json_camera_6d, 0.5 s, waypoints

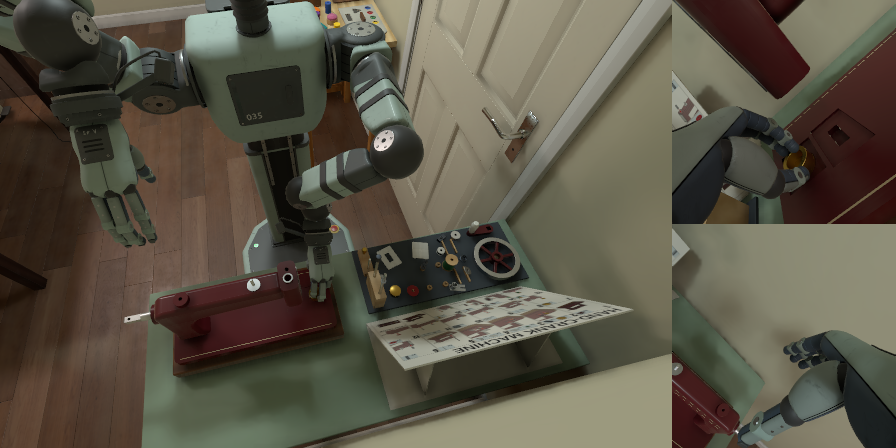R -248 -25 453, 0 53 85, 24 82 -51, 81, tips 13 -10 103, 18 89 104, 3 90 105, -11 90 102. L -50 157 816, -9 77 64, -24 -64 73, 19, tips 13 -23 104, 19 -50 104, 5 -58 106, -8 -36 47. Base. Camera 849, 0 -53 -85
{"right": {"position": [-0.248, -0.025, 0.453], "rotation": [0.971, -0.202, 0.125, 0.238, 0.824, -0.515], "gripper": 0.081, "thumb": [0.013, -0.010, 0.103], "index": [0.018, 0.089, 0.104], "middle": [0.003, 0.090, 0.105], "ring": [-0.011, 0.090, 0.102]}, "left": {"position": [-0.050, 0.157, 0.816], "rotation": [-0.966, 0.085, -0.242, -0.240, -0.637, 0.732], "gripper": 0.019, "thumb": [0.013, -0.023, 0.104], "index": [0.019, -0.050, 0.104], "middle": [0.005, -0.058, 0.106], "ring": [-0.008, -0.036, 0.047]}, "base": [0.000, 0.000, 0.000]}

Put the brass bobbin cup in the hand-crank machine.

{"right": {"position": [-0.248, -0.025, 0.453], "rotation": [0.971, -0.202, 0.125, 0.238, 0.824, -0.514], "gripper": 0.081, "thumb": [0.013, -0.010, 0.103], "index": [0.018, 0.089, 0.104], "middle": [0.003, 0.090, 0.105], "ring": [-0.011, 0.090, 0.102]}, "left": {"position": [-0.050, 0.159, 0.820], "rotation": [-0.966, 0.084, -0.243, -0.240, -0.638, 0.732], "gripper": 0.004, "thumb": [0.013, -0.031, 0.102], "index": [0.019, -0.049, 0.103], "middle": [0.005, -0.048, 0.102], "ring": [-0.008, -0.036, 0.047]}, "base": [0.000, 0.000, 0.000]}
